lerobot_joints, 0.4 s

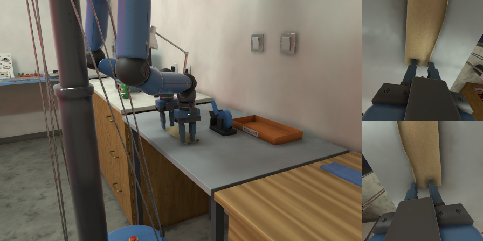R joints -33 -17 98 0 -81 -56, 278 -86 22, 0 0 -100, 100 -1 0, 32. L joints -26 -19 100 0 -80 -65, 281 117 22, 0 0 -100, -100 2 0, 32. Torso joints 845. Base. Camera -231 -1085 426, 42 86 -28, 90 -44 -2
{"right_j1.pos": -33.2, "right_j2.pos": -17.2, "right_j3.pos": 98.2, "right_j4.pos": 0.0, "right_j5.pos": -80.9, "right_j6.pos": -55.9, "right_grip.pos": 34, "left_j1.pos": -26.0, "left_j2.pos": -19.2, "left_j3.pos": 99.7, "left_j4.pos": 0.0, "left_j5.pos": -80.3, "left_j6.pos": -65.0, "left_grip.pos": 34, "t1.pos": 845.0, "forward.pos": 0.0, "left.pos": 0.0, "turn_left.pos": 0.0}

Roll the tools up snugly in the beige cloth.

{"right_j1.pos": -32.6, "right_j2.pos": -16.3, "right_j3.pos": 96.1, "right_j4.pos": 0.0, "right_j5.pos": -79.7, "right_j6.pos": -56.6, "right_grip.pos": 23, "left_j1.pos": -25.6, "left_j2.pos": -18.3, "left_j3.pos": 97.6, "left_j4.pos": 0.0, "left_j5.pos": -79.1, "left_j6.pos": -65.4, "left_grip.pos": 23, "t1.pos": 844.9, "forward.pos": 0.1, "left.pos": 0.1, "turn_left.pos": 0.0}
